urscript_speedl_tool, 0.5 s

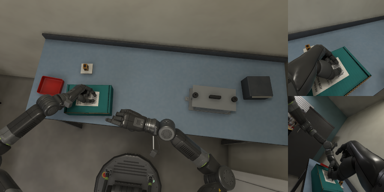R -126 834 120, -78 60 17, -58 -80 15, 39, tips 15 10 125, 15 84 126, 6 44 74, -9 40 66, -21 39 60. L -257 959 262, 57 81 -13, -22 0 -97, 4, tips 15 -33 125, 15 -61 126, 7 -43 74, -10 -40 66, -21 -39 60. Base. Camera 1050, 0 96 27, 100 0 0

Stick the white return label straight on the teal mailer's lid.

speedl(in_tool([0.000, 0.000, 0.000, 0.00, 0.00, 0.00]), a=5) # right
rq_move(151) # right
set_thumb([0.000, 0.000, 0.000]) # right
set_index([0.000, 0.000, 0.000]) # right
set_middle([0.000, 0.000, 0.000]) # right
set_ring([0.000, 0.000, 0.000]) # right
set_little([0.000, 0.000, 0.000]) # right
speedl(in_tool([0.010, 0.003, -0.013, 0.00, 0.00, 0.00]), a=5) # left
rq_move(219) # left
set_thumb([0.000, 0.010, 0.000]) # left
set_index([-0.002, -0.010, 0.000]) # left
set_middle([0.000, 0.000, 0.000]) # left
set_ring([0.000, 0.000, 0.000]) # left
set_little([0.000, 0.000, 0.000]) # left
set_base([0.000, 0.000, 0.000])
